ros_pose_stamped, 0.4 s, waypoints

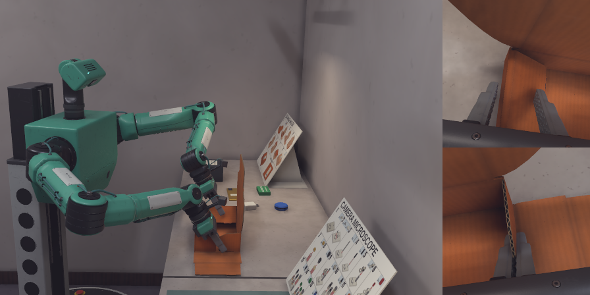R 655 -179 19, 53 13 -84, 25 -97 1, 2. L 604 28 66, 51 3 -86, 20 -98 9, 48. Base. Camera 969 -1652 757, -21 94 -26, 98 22 2
right_pose: {position: {x: 0.6553, y: -0.1789, z: 0.0187}, orientation: {x: -0.950, y: -0.125, z: -0.283, w: 0.030}}
right_gripper: {position: 0.0025}
left_pose: {position: {x: 0.6036, y: 0.0276, z: 0.0655}, orientation: {x: 0.958, y: 0.109, z: 0.265, w: 0.016}}
left_gripper: {position: 0.0477}
base: {forward: 0.0000, left: 0.0000, turn_left: 0.000}

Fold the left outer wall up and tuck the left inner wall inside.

right_pose: {position: {x: 0.6555, y: -0.1803, z: 0.0067}, orientation: {x: -0.950, y: -0.128, z: -0.284, w: 0.024}}
right_gripper: {position: 0.0013}
left_pose: {position: {x: 0.5986, y: 0.0329, z: 0.0328}, orientation: {x: 0.959, y: 0.117, z: 0.257, w: -0.023}}
left_gripper: {position: 0.0417}
